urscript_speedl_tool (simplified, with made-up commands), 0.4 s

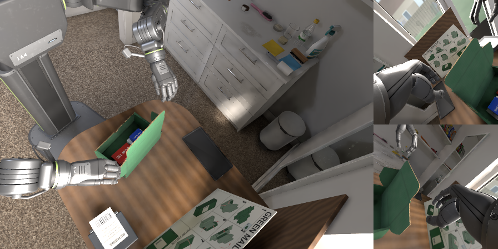R -88 611 167, 40 91 11, 89 -41 20, 28, tips 13 19 104, 17 60 105, 3 59 105, -10 60 102, -23 62 92. L 41 579 428, 12 98 -18, -56 22 80, 23, tips 12 -22 104, 17 -58 105, 3 -58 105, -11 -58 102, -24 -60 92. Base. Camera 888, 19 86 48, 98 -22 0

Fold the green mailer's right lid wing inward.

right: speedl(in_tool([-0.057, -0.064, 0.120, -0.34, 0.28, -0.51]), a=5)
right: rq_move(207)
right: set_thumb([0.000, 0.015, 0.000])
right: set_index([0.000, -0.014, 0.000])
right: set_middle([0.000, -0.015, 0.000])
right: set_ring([0.000, -0.021, 0.000])
right: set_little([0.000, -0.017, -0.001])
left: speedl(in_tool([0.176, -0.105, 0.016, -0.14, -0.03, -0.21]), a=5)
left: rq_move(181)
left: set_thumb([0.000, 0.000, 0.000])
left: set_index([0.000, 0.000, 0.000])
left: set_middle([0.000, 0.000, 0.000])
left: set_ring([0.000, 0.000, 0.000])
left: set_little([0.000, 0.000, 0.000])
set_base([0.000, 0.000, 0.000])
